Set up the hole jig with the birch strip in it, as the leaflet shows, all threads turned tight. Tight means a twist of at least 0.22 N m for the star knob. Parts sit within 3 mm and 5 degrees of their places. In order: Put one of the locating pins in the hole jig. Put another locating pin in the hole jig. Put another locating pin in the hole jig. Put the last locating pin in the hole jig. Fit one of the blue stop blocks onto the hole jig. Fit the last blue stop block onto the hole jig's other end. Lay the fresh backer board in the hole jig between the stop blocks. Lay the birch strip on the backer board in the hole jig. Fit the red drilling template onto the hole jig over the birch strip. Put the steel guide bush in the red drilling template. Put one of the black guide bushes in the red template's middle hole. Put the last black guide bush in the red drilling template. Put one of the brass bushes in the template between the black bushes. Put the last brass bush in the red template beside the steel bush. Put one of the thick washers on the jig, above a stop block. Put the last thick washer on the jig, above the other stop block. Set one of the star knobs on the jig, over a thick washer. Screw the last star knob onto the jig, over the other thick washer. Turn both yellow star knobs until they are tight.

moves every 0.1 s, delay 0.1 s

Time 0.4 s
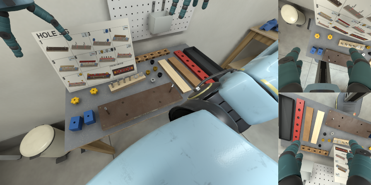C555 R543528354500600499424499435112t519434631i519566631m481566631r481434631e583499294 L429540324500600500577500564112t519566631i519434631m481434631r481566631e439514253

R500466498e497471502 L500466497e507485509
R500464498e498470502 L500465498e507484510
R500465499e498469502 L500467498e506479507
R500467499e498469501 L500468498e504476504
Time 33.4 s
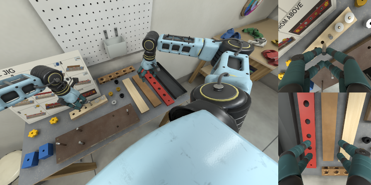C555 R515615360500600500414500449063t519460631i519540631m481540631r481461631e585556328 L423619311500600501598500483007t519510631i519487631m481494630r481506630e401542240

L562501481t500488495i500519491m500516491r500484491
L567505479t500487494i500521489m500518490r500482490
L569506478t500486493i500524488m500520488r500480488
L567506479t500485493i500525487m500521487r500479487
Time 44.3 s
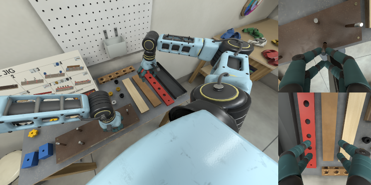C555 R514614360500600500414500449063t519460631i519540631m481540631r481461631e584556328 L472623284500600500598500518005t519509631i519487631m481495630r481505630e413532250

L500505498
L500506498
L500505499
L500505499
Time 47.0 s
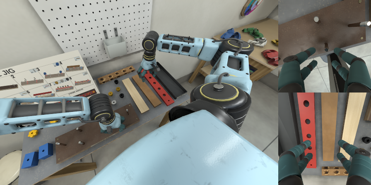C555 R514614360500600500414500449063t519460631i519540631m481540631r481461631e584556328 L471625283500600500598500517043t519529631i519471631m481473631r481527631e412533249

L445478479500498500500
L438487477500498500500m500499500e462489447
L435493476
L434497475499498501500
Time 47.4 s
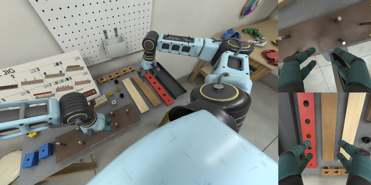C555 R515614360500600500414500449063t519460631i519540631m481540631r481461631e584556328 L456617279500600501598499519043t519530631i519471631m481471631r481529631e401528236

L434499475499498501500
L433500475499497501500
L433500475
L433501475500498500500e482518437
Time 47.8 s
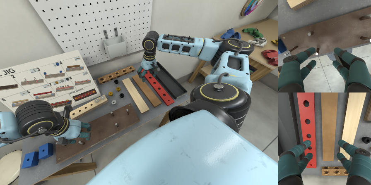C555 R515614360500600500414500449063t519460631i519540631m481540631r481461631e584556328 L435616272500600501598499521043t519530631i519471631m481471631r481529631e391528217

L433500475500498501500e486522438
L433501474499498501500e490527441
L432501474499497501500e495526446
L432501474
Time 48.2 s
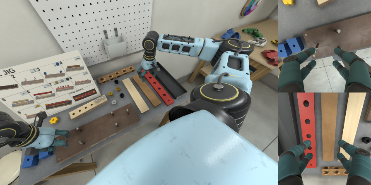C555 R515614360500600500414500449063t519460631i519540631m481540631r481461631e585556328 L415616265501600501597499523043t519530631i519471631m481471631r481529631e386534198

L433502475499497501500e502521458
L433506475
L436512475499498501500
L442522478499498501500
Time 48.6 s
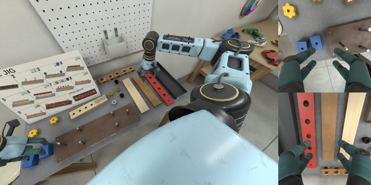C555 R515614360500600500414500449063t519460631i519540631m481540631r481461631e585556328 L394616258501600501597499526043t519530631i519471631m481471631r481529631e387541183

L452531481
L467534487
L481531492500499501500
L492521496
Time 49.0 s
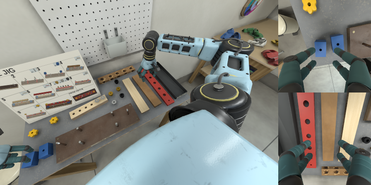C555 R515614360500600500414500449063t519460631i519540631m481540631r481461631e585556328 L378624252501600500596499528043t519530631i519471631m481471631r481529631e387545179

hold
hold
hold
hold
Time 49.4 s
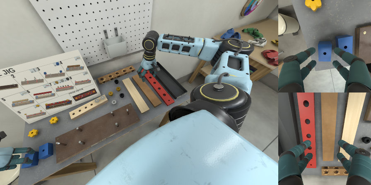C555 R515614360500600500414500449063t519460631i519540631m481540631r481461631e585556328 L376629251501600500596499528043t519530631i519471631m481471631r481529631e387547180

L500500499
hold
L500503499
L501509499
L501515499
L501518499
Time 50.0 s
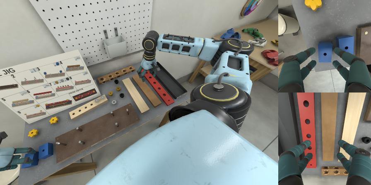C555 R515614360500600500414500449063t519460631i519540631m481540631r481461631e585556328 L376631251500600500596500528043t519530631i519471631m481471631r481529631e387547180

L501516499
hold
hold
hold
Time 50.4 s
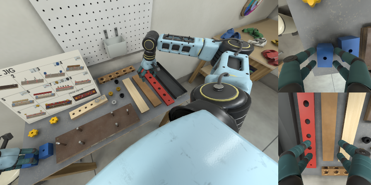C555 R515614360500600500414500449063t519460631i519540631m481540631r481461631e585556328 L376636251500600500596500528043t519530631i519471631m481471631r481529631e386548182

hold
Lt500495500i500505500m500505500r500495500
hold
Lt500495500i500505500m500505500r500495500
Lt500498500i500502500m500502500r500499500
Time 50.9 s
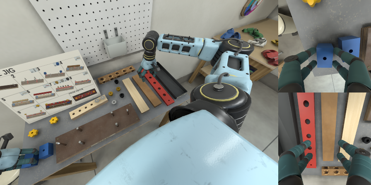C555 R515614360500600500414500449063t519460631i519540631m481540631r481461631e585556328 L376636251500600500596500528037t519526631i519473631m481473631r481526631e386548182

Lt500496499i500507498m500507498r500494498
Lt500492497i500513496m500513496r500488496
Lt500489497i500518495m500518495r500483495
Li500517495m500517495
hold
Lm500516495
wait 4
L501500500
hold
hold
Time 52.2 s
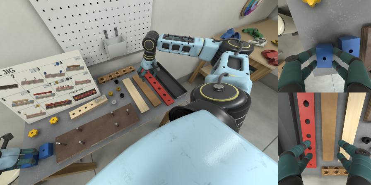C555 R515614360500600500414500449063t519460631i519540631m481540631r481461631e585556328 L376636251500600500596500528033t519524631i519475631m481475631r481524630e386548182

L500499500
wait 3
L502490499
L504479500
L510464503500499501500
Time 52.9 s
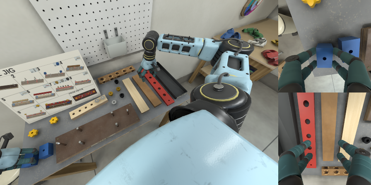C555 R515614360500600500414500449063t519460631i519540631m481540631r481461631e585556328 L376635251500600500596500528033t519524631i519475631m481475631r481524630e386548182

L518454506500497500500
L530450512500495500500
L541452517500493500500
L552460522499492500500
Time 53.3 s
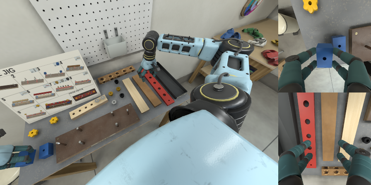C555 R515614360500600500414500449063t519460631i519540631m481540631r481461631e585556328 L380623253500600501595500531033t519524631i519475631m481475631r481524630e387546179

L558468524499490500500
L561476525500490499500e497482535
L559483524500490499500
L549493519500492499500
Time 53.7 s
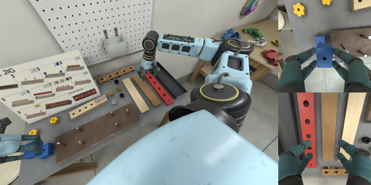C555 R515614360500600500414500449063t519460631i519540631m481540631r481461631e585556328 L397612260499600500592501540033t519524631i519475631m481475631r481524630e386541186

L536501513500494499500
L522504507
hold
hold
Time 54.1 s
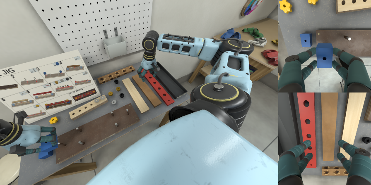C555 R515614360500600500414500449063t519460631i519540631m481540631r481461631e584556328 L409611265499600500589501546033t519524631i519475631m481475631r481524630e386538195

hold
hold
L500500499
L500502499
L500504499500499500500
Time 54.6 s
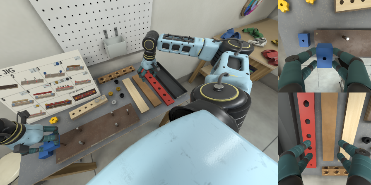C555 R515614360500600500414500449063t519460631i519540631m481540631r481461631e585556328 L411611266500600500588500547033t519524631i519475631m481475631r481524630e386538195

L501505499
L501506499
L501506499
L500506499
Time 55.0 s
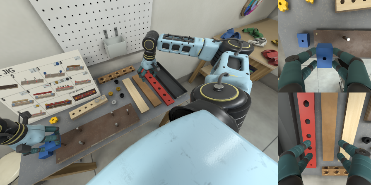C555 R515614360500600500414500449063t519460631i519540631m481540631r481461631e585556328 L411613266500600500588500547033t519524631i519475631m481475631r481524630e386539196

L500506499
L500506499
L500506499
L500506499
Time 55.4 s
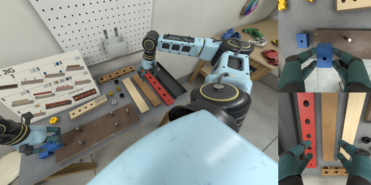C555 R515614360500600500414500449063t519460631i519540631m481540631r481461631e585556328 L411615266500600500588500548033t519524631i519475631m481475631r481524630e385539196

L500507499
L500507499
L499505499
L499503500
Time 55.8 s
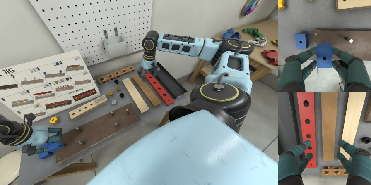C555 R515614360500600500414500449063t519460631i519540631m481540631r481461631e585556328 L411617266500600500588500548033t519524631i519475631m481475631r481524630e385540197

L500502499
L503502498
L502503499
L501503499
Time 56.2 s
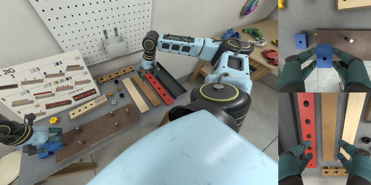C555 R515614360500600500414500449063t519460631i519540631m481540631r481461631e584556328 L411617266500600500588500548033t519524631i519475631m481475631r481524630e385540197

L499503500
L500504499
L500506499
L500507499
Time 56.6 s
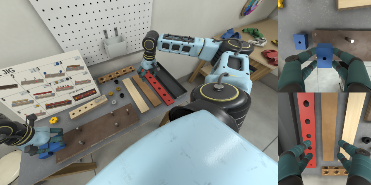C555 R515614360500600500414500449063t519460631i519540631m481540631r481461631e584556328 L411619266500600500588500548033t519524631i519475631m481475631r481524630e385541197

L500507499
L500507499
L500507499
L500507499
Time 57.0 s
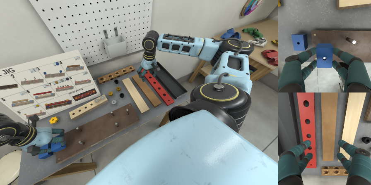C555 R515614360500600500414500449063t519460631i519540631m481540631r481461631e585556328 L411621266500600500588500548033t519524631i519475631m481475631r481524630e385542198

L500507499
L500507499
L500507499
L500507499
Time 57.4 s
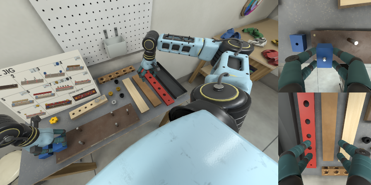C555 R515614360500600500414500449063t519460631i519540631m481540631r481461631e585556328 L411623266500600500588500547033t519524631i519475631m481475631r481524630e385543198

L500507499
L500507499
L500507499
L500507499
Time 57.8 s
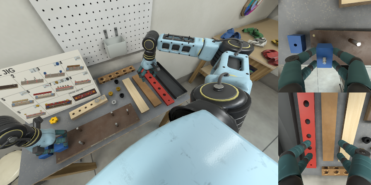C555 R515614360500600500414500449063t519460631i519540631m481540631r481461631e585556328 L411626266500600500588500547033t519524631i519475631m481475631r481524630e385544199

L500507499
L500507499
L500507499
L500507499
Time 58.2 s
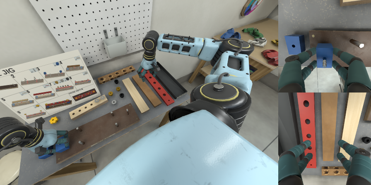C555 R515614360500600500414500449063t519460631i519540631m481540631r481461631e585556328 L411628266500600500588500548033t519524631i519475631m481475631r481524630e385545200

hold
hold
hold
hold
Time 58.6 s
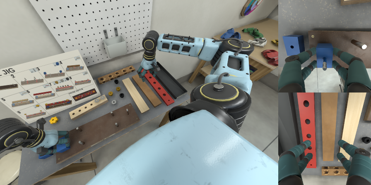C555 R515614360500600500414500449063t519460631i519540631m481540631r481461631e585556328 L410630266500600500588500548033t519524631i519475631m481475631r481524630e385545200

Lt500492498i500513496m500513496r500487496
L501499499t500497499i500505499m500505499r500495499
L501498499t500501500i500499500m500499500r500501500
Lt500503500i500497500m500497500r500503500
L500498499t500505500i500495500m500495500r500505500
L500496499t500507500i500493500m500493500r500507500
L500490499e500493498
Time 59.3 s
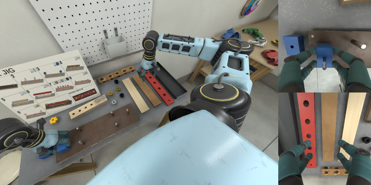C555 R515614360500600500414500449063t519460631i519540631m481540631r481461631e585556328 L411629266500600500588500548039t519528631i519472631m481472631r481527631e385545200

L499481499m500497500
L494469497i500499500
L488460495
L476462492
